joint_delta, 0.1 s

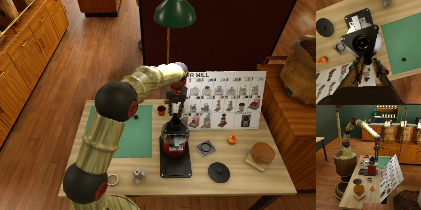R joints 59 14 24 81 0 60 164, 348 -520 235, 0 0 -100, 68 73 0, 31. Torso joints 144. Base. Camera -230 -119 1084, 59 -31 -75, -47 -88 -1

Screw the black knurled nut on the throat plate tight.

R500495502504499494460510 B500500500
